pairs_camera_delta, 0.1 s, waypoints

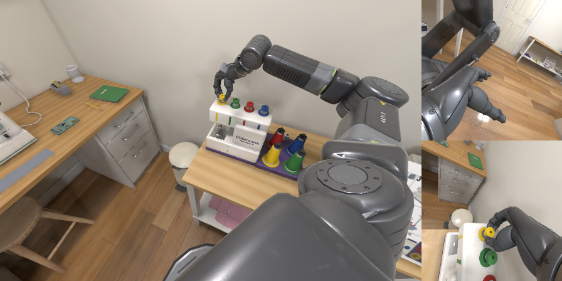R 50 -178 668, -1 65 76, -61 -61 51, 18, tips 15 31 124, 24 65 125, 6 64 125, -11 43 56, -22 42 51. L -227 831 443, 11 97 -21, -99 10 -6, 96, tips 15 12 123, 21 -106 124, 4 -106 125, -13 -107 122, -28 -104 102. Base. Head -37 49. Camera 1418, 1 -65 -76

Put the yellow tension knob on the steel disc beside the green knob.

R: position x=-1 y=+2 z=+1 rotation rx=-0.3 ry=+25.6 rz=+29.3 grip=-16 thumb thumb_x=+5 thumb_y=+26 thumb_z=-10 index index_x=-2 index_y=-16 index_z=-5 middle middle_x=-1 middle_y=-12 middle_z=-5 ring ring_x=+1 ring_y=-1 ring_z=+0 little little_x=+1 little_y=-1 little_z=+0 | L: position x=+0 y=+0 z=+0 rotation rx=+0.4 ry=-0.4 rz=-0.3 | base forward=+1 left=+0 turn_left=+0.0 | head pan=-0.2 tilt=+0.0
